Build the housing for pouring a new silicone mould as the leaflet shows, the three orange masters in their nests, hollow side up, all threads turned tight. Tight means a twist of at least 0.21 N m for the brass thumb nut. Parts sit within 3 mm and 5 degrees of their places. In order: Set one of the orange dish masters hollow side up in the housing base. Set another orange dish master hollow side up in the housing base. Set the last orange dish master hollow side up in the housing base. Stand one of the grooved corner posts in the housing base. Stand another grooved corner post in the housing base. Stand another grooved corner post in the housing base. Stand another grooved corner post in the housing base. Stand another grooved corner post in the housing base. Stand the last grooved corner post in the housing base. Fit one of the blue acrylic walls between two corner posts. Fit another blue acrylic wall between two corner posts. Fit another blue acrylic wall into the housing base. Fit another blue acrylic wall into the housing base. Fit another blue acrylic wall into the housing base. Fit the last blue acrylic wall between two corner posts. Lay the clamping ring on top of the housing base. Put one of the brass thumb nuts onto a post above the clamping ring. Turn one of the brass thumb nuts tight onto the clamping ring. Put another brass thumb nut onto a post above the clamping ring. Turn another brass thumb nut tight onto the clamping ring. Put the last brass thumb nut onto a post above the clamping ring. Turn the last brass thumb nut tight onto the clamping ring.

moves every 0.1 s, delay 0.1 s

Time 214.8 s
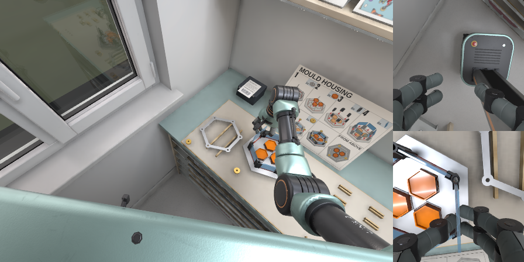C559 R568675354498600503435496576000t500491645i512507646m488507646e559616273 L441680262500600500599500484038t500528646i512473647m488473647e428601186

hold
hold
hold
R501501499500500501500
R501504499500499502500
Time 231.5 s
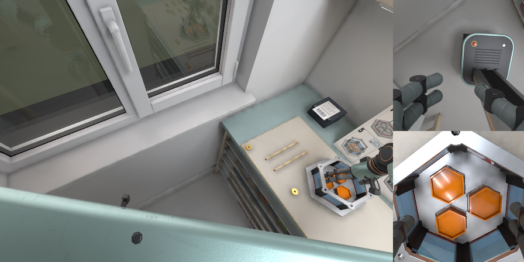C559 R645684302502600501401502514117t500436647i512570647m488571647e611608232 L441680262500600500599500484038t500528646i512473647m488473647e428601186

R499502500
R499501500
R499501499t500474490
R499502499
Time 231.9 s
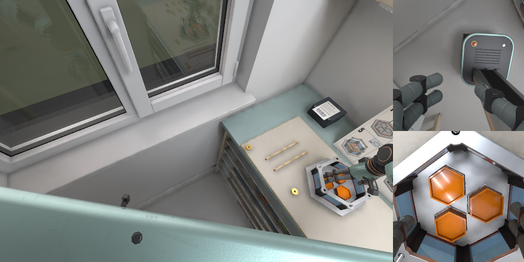C559 R645685303501600501401501514117t500436647i512570647m488570647e611608232 L441680262500600500599500484038t500528646i512473647m488473647e428601186

R499499500500500500500i500520490
Rm500519491
Rm500519491
Rt500474489
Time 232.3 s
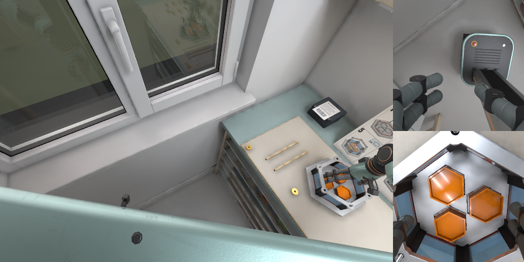C559 R645685303501600501401501514117t500436647i512570647m488570647e611608232 L441680262500600500599500484038t500528646i512473647m488473647e428601186

hold
Rt500473489i500521490m500520491
Rt500476490i500518491m500517492
R499499499t500499497i500497498m500497498
Rt500505497i500490499m500491499
Rt500507498i500488500m500489500
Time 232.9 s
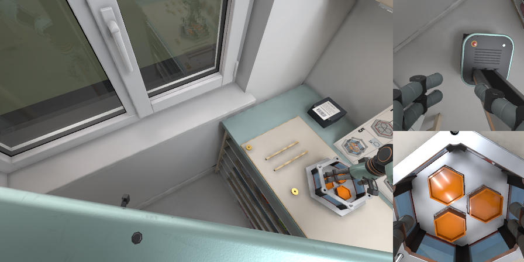C559 R645685302501600501401501514114t500436646i512567646m488567646e611608232 L441680262500600500599500484038t500528646i512473647m488473647e428601186

Rt500508500i500486501m500486501
Rt500507501i500486501m500487501
Rt500506500i500487500m500488500
Rt500505500i500488500m500489500
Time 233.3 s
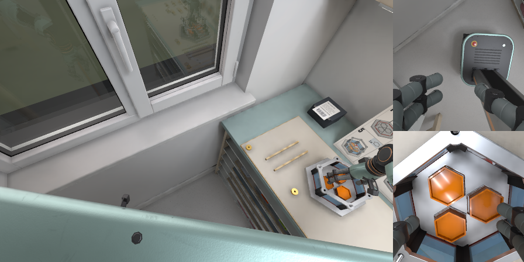C559 R645685302501600501401501514089t500445646i512550647m488552647e611608232 L441680262500600500599500484038t500528646i512473647m488473647e428601186

Rt500505500i500488500m500489500
Rt500506500i500488500m500488500
Rt500508500i500488500m500488500
Rt500509500i500488500m500488500
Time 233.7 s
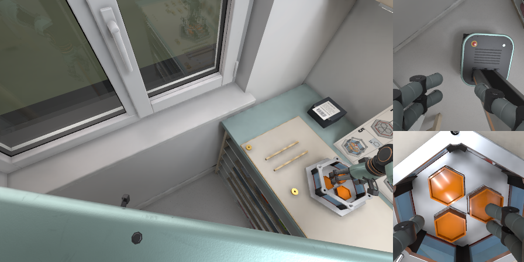C559 R645685302501600501401501514069t500452646i512537647m488539647e611608232 L441680262500600500599500484038t500528646i512473647m488473647e428601186

Rt500510500i500494500m500488500
Rt500509500i500495500m500495500
Rt500511500i500496500m500495500
Rt500512500
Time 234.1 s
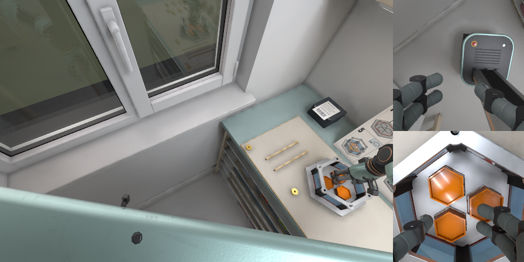C559 R645685302501600501401501514050t500463646i512529647m488529647e611608232 L441680262500600500599500484038t500528646i512473647m488473647e428601186

Rt500505499i500495499m500493499
Rt500514497i500487497m500487497
Rt500503500i500498500m500498500
Rt500510498i500495499m500496499
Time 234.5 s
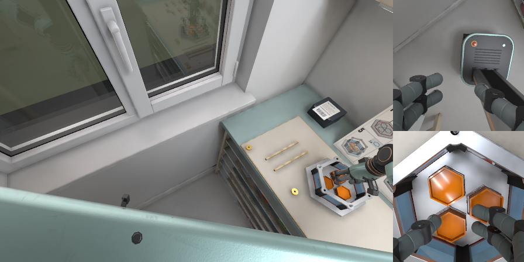C559 R645685302501600501401501514028t500475644i512520645m488520645e611608232 L441680262500600500599500484038t500528646i512473647m488473647e428601186

R499498500t500497501i500507501m500507501
R499490500t500497501i500505501
R499478500
R496473501500499500500
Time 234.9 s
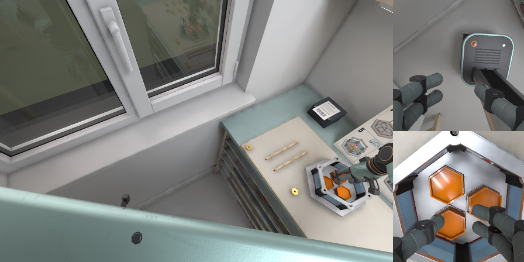C559 R645681302501600501401501514036t500473645i512526646m488526646e613607231 L441680262500600500599500484038t500528646i512473647m488473647e428601186

R491473503500498500500
R479480510500495500500
R464487519500491500500
R454494525499488500500
